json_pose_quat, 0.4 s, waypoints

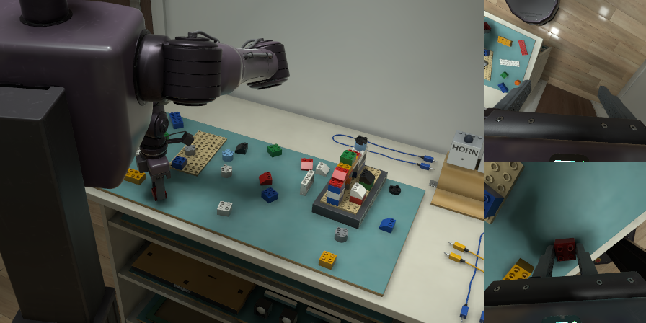R 343 -59 33, 0 -1 -100, -87 -49 1, 35. L 432 354 455, 0 0 -100, 0 100 0, 110. Base. Camera -758 -415 991, 79 10 -60, 13 -99 1
{"right": {"position": [0.343, -0.059, 0.033], "rotation": [0.004, 0.864, -0.503, 0.000], "gripper": 0.035}, "left": {"position": [0.432, 0.354, 0.455], "rotation": [0.001, 0.000, -1.000, 0.000], "gripper": 0.110}, "base": [0.000, 0.000, 0.000]}

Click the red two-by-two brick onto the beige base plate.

{"right": {"position": [0.345, -0.060, 0.038], "rotation": [0.001, 0.864, -0.503, 0.001], "gripper": 0.000}, "left": {"rotation": [0.000, 0.000, -1.000, 0.000]}}
